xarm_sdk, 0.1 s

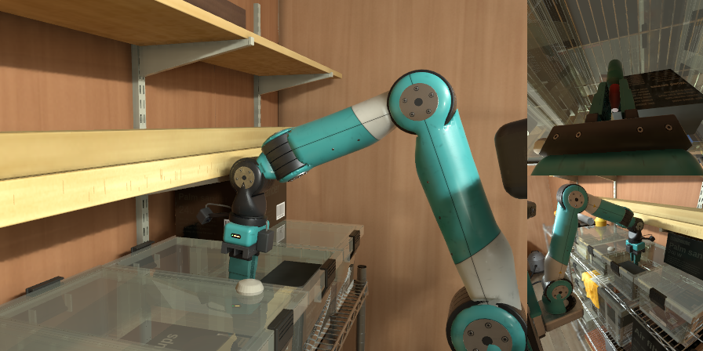R 642 -118 132, 11 1 -99, -1 -100 -1, 17. Camera 295 678 413, 35 -93 -11, -93 -36 0
arm.set_servo_cartesian([642.0, -118.3, 132.4, -179.3, -6.4, -0.6])
arm.set_gripper_position(151)

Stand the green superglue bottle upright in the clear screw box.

arm.set_servo_cartesian([636.8, -124.0, 104.3, -179.9, -0.7, -0.1])
arm.set_gripper_position(2)
